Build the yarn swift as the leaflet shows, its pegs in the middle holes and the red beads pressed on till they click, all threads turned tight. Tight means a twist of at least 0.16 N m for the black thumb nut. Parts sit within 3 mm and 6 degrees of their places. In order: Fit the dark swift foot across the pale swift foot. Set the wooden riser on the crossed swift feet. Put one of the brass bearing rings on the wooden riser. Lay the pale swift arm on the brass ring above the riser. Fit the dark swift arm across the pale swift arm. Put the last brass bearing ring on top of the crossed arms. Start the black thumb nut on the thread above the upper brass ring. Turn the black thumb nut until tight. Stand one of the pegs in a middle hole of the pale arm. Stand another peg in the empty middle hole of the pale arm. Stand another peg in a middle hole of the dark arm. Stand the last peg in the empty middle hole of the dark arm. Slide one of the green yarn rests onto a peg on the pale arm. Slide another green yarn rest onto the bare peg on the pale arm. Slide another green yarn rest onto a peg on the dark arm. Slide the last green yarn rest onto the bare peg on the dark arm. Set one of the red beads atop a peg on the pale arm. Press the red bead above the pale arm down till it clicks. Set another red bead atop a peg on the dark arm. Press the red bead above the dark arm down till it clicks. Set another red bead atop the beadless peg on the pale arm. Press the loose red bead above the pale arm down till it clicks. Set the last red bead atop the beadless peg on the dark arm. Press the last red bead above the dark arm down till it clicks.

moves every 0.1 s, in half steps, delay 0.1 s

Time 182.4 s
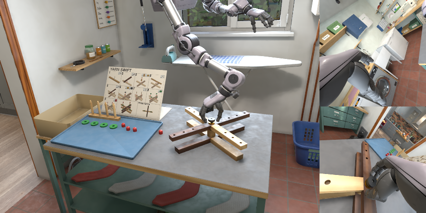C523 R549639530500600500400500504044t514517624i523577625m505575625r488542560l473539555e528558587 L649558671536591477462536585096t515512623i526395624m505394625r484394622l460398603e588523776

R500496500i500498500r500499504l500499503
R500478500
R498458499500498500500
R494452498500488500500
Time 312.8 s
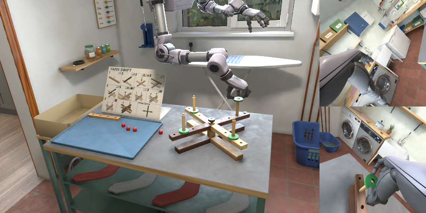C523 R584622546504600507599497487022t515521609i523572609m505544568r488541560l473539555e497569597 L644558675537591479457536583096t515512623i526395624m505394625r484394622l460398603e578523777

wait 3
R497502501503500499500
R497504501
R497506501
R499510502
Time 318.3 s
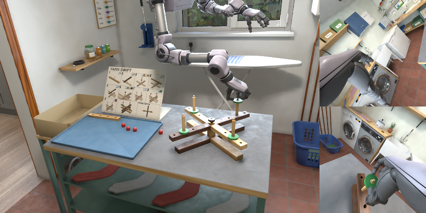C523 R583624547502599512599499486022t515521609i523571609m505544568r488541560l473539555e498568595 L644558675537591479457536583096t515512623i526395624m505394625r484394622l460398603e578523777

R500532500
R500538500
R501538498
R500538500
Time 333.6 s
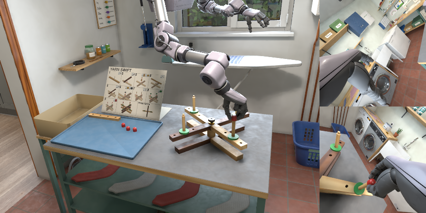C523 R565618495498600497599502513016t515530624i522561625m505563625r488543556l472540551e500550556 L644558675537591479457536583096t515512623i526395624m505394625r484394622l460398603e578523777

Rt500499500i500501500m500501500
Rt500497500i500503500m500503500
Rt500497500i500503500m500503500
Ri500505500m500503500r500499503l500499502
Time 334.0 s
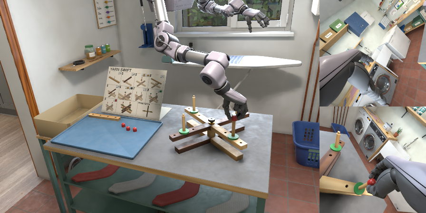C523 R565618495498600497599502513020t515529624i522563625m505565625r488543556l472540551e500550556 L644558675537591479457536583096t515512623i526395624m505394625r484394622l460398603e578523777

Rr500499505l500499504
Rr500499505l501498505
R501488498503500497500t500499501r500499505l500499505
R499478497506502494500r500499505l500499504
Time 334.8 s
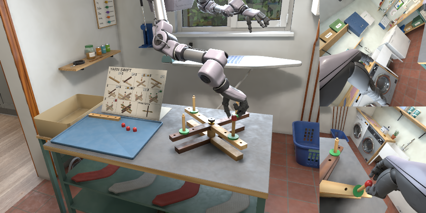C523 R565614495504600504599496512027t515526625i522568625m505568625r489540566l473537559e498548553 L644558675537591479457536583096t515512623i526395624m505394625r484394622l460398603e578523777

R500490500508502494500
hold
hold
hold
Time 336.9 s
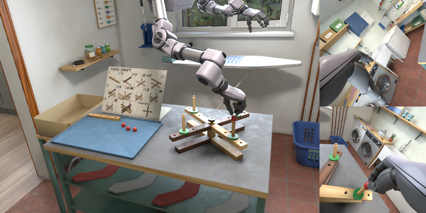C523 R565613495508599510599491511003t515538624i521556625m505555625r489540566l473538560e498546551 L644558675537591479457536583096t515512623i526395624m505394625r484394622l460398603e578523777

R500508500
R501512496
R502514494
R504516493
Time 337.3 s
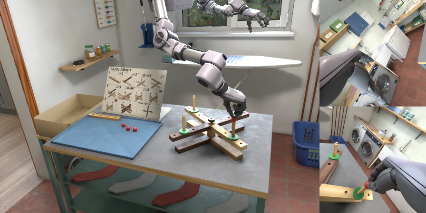C523 R565615494508599510599491511003t515538625i521556625m505555625r489540566l473538560e499546551 L644558675537591479457536583096t515512623i526395624m505394625r484394622l460398603e578523777

R504516493
R504514495
R501514498m500501500
R496518505
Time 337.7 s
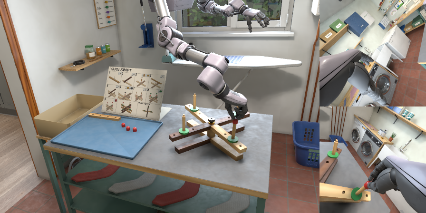C523 R566617493508599510599491511002t515538625i521556625m505555625r489540566l473538560e504544550 L644558675537591479457536583096t515512623i526395624m505394625r484394622l460398603e578523777

R493522508
R492528512m500501501
R490534516
R489542519m500501502
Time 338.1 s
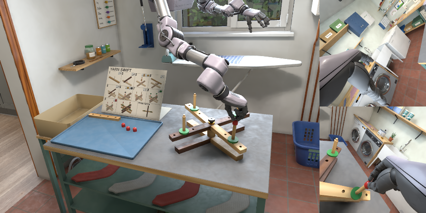C523 R566618492509599509599490511002t515538624i521556625m505555624r489540566l473538560e505544550 L644558674537591479457537583096t515512623i526395624m505394625r484394622l460398603e578523777

R486548523
R485548526t500501500m500503502
R484548528t500506498i500497499m500500501r500500499l500500499
Rt501511497i500494498m500496500r500500497l500500497
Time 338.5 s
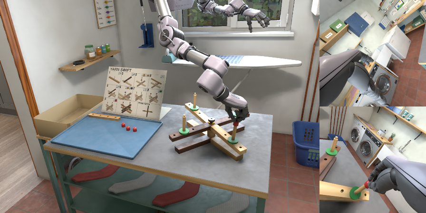C523 R567619492510599508599490511002t515540624i521556625m505558623r489540566l473538560e506543550 L644558674537590479457537583096t515512623i526395624m505394625r484394622l460398603e578523777

Rt502516493i499490496m500492498
Rt503522490i499487495m500488497r500500497l500500497
Rm500488496r500500497
Rt503522490i499486494r500500497l500500498
R485534526t503520491i499488495m500489497r500500497l500500498
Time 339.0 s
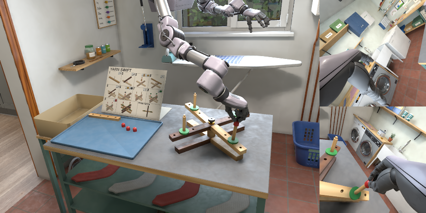C523 R567620492510599508599489511001t515542623i521556625m505559623r489540562l473538556e506543550 L644558674537590479457537583096t515512623i526395624m505394625r484394622l460398603e578523777

R488520521t502515494i499490496m500492498r500501497l500501498
R492506516t502513495i499491497m500492499
R497492509
R496482507t502515494i499491496m500492498r500501499l500501499
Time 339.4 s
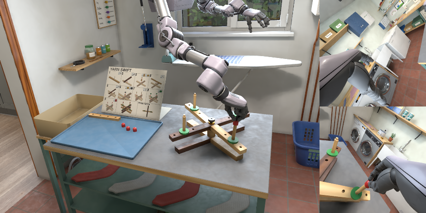C523 R566619493509599509599490511000t515542623i521556625m505558623r488541558l473538553e505544550 L644558674537591479457536583096t515512623i526395624m505394625r484394622l460398603e578523777

R494476511
R494476511499500502500t502510496i499493497l500501499
R497480508496498505500t501503499i500496499m500501500r500501499l500501499
R502488505494498506500t500492503i500502501m500503503r500499506l500499506
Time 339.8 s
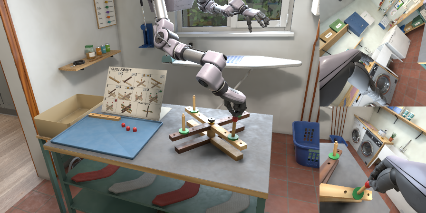C523 R565615494508599510599491511000t515546622i521554624m505553623r488542557l472539553e499546551 L644558675537591479457536583096t515512623i526395624m505394625r484394622l460398603e578523777

R503492503491498507500l500499506
R503498503489500507500
R503498503489500507500r500499504l500499503
R501496503492500506500
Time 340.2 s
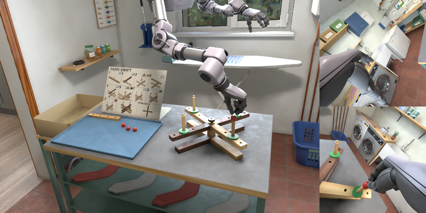C523 R565612495502600503599497513002t515539624i521556625m505556626r489541563l473539558e497548553 L644558675537591479457536583096t515512623i526395624m505394625r484394622l460398603e578523777

R500498500l500499501
Rr500500501
hold
hold
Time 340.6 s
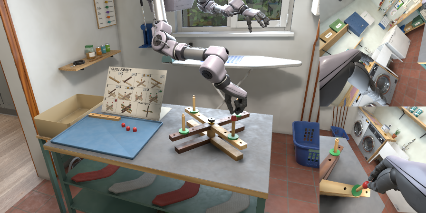C523 R566612495500600500599500513003t515538625i521556625m505556626r489540566l473538560e497549555 L644558675537591479457536583096t515512623i526395624m505394625r484394622l460398603e578523777

hold
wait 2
R499502502
hold
hold
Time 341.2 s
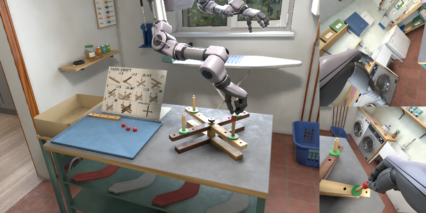C523 R566612495500600500599500513003t515538625i521556625m505556626r489540566l473538560e497549555 L644558675537591479457536583096t515512623i526395624m505394625r484394622l460398603e578523777

hold
Rt500499500i500501500m500501500
Rt500495500i500505500m500504500
Rt500492500i501508500m500508500
Rt500490500i501510500m500510500
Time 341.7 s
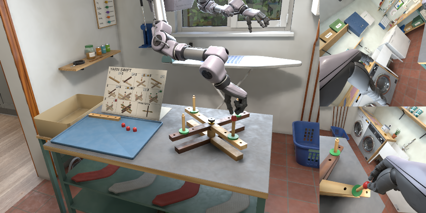C523 R566612495500600500599500513008t515535625i521559625m505558626r489540566l473538560e497549555 L644558675537591479457536583096t515512623i526395624m505394625r484394622l460398603e578523777

Rt500490500i501510500m500510500
hold
hold
hold
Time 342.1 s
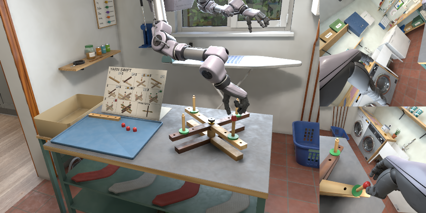C523 R566612495500600500599500513031t515524625i523570625m505570626r489540566l473538560e497549555 L644558675537591479457536583096t515512623i526395624m505394625r484394622l460398603e578523777

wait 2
R498502499
R496512501
R493522502
R494528504
R499528504
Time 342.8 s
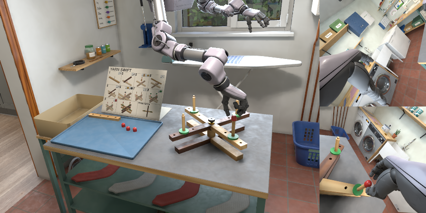C523 R565614495500600500599500513031t515524625i523570625m505570626r489540566l473538560e497550555 L644558675537591479457536583096t515512623i526395624m505394625r484394622l460398603e578523777

R502518501
hold
hold
hold
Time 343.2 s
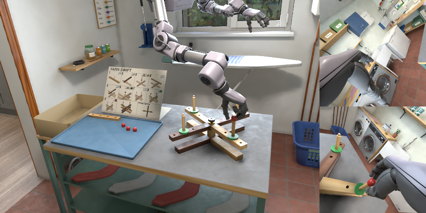C523 R565618496500600500599500513031t515524625i523570625m505570626r489540566l473538560e499550555 L644558675537591479457536583096t515512623i526395624m505394625r484394622l460398603e578523777

Rt500504500i500499500m500497500
Rt500507500i500495500m500494500
Ri499492500m500494500
Rt500506500i500495500m500494500
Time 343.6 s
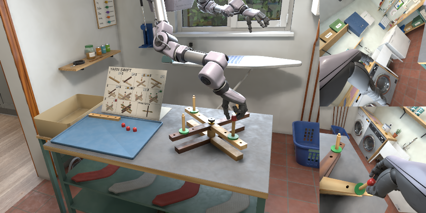C523 R565618496500600500599500513023t515529625i522567625m505566626r489540566l473538560e499550556 L644558675537591479457536583096t515512623i526395624m505394625r484394622l460398603e578523777

Ri500495500m500495500
Rt501504499i500499500m500498499
Rt501509497i500497499m500496497r500500498l500500498
Rt501514495i500495498m500493496r500500497
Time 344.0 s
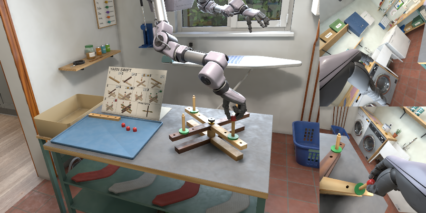C523 R565618496500600500599500513017t515531625i522562625m505563626r489540566l473537559e499550555 L644558675537591479457536583096t515512623i526395624m505394625r484394622l460398603e578523777

Rt501511496i500496498m500494497r500500497l500500497
R500494500t500507498i500497499m500495498r500500497
R498486499503498499500r500500497l500500498
R498488495505498498500r500500497l500500498
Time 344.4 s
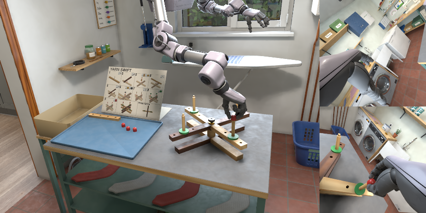C523 R565617496500600500599500513015t515532624i522562625m505563625r489540562l473538556e498550556 L644558675537591479457536583096t515512623i526395624m505394625r484394622l460398603e578523777

R497494490506500496500r500500497l500500498
R497498490508502496500
R494498492508500496500r500501497l500501498
R498498495505500498500
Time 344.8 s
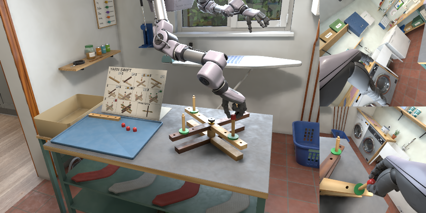C523 R564616494502600505599497513015t515532624i522562625m505563625r489540559l473538554e499548553 L644558675537591479457536583096t515512623i526395624m505394625r484394622l460398603e578523777

hold
Rr500501499l500501498
hold
hold
R503502503497500501500
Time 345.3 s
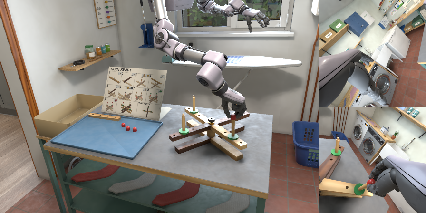C523 R564616494503600506599496513015t515532624i522562625m505563625r488542556l472539551e500547552 L644558675537591479457536583096t515512623i526395624m505394625r484394622l460398603e578523777

R507502509492500504500
R509502511492500506500
R507504511492500504500
R504508506495500502500
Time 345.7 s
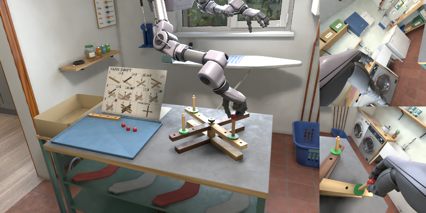C523 R565616495501600502599499513015t515532624i522562625m505563625r488542556l472539551e499549554 L644558675537591479457536583096t515512623i526395624m505394625r484394622l460398603e578523777

R501514503
hold
R500504500
hold
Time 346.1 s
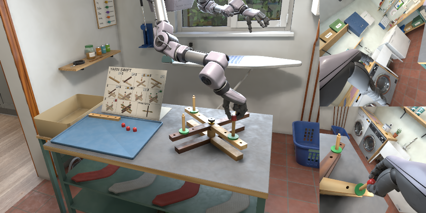C523 R565618496500600500599500513015t515532624i522562625m505563625r488542556l472539551e499550556 L644558675537591479457536583096t515512623i526395624m505394625r484394622l460398603e578523777

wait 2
Rt500504499i500499500m500497499
Rt501500500i500499500m500499500
Rt500499500i500501500m500501500
hold
Rt500499500i500502500m500501500
Rm500502500
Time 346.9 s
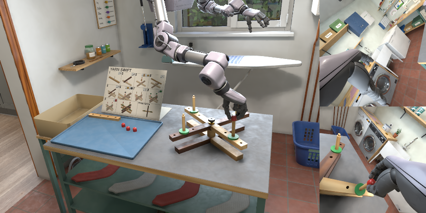C523 R565618496500600500599500513018t515530624i522563625m505564625r488542556l472539551e499550556 L644558675537591479457536583096t515512623i526395624m505394625r484394622l460398603e578523777

Rt500495500i500505500m500505500
Rt500494500r500499505l500499504
Ri500504500
Rr500499505l500499505
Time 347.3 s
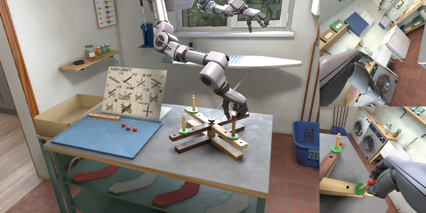C523 R565618496500600500599500513025t515528624i522566625m505568625r488542556l472539551e499550556 L644558675537591479457536583096t515512623i526395624m505394625r484394622l460398603e578523777

Rr500499505l500499505
Ri500501500r500499505
hold
Rl500500501
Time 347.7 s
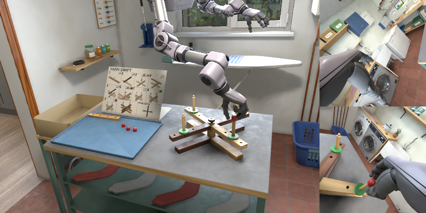C523 R565618496500600500599500513030t515524624i522569625m505569626r489540565l473537558e499550556 L644558675537591479457536583096t515512623i526395624m505394625r484394622l460398603e578523777

hold
hold
R500478500t500499500m500501500
R497458501
R478450509500498500500
